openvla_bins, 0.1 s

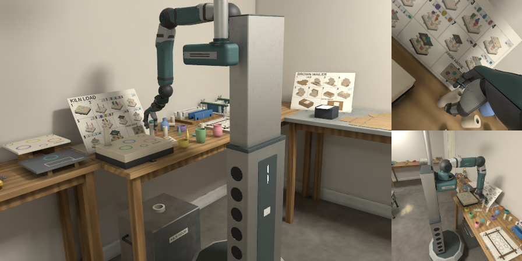R -245 -18 1879, 3 97 26, -75 -15 64, 43, tips 15 18 125, 21 76 126, 4 76 126. Base. Camera 1326, -3 -97 -25

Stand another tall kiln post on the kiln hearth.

128 128 128 128 128 128 93 128 133 128 128 123 128 127 123 128 128 128 128
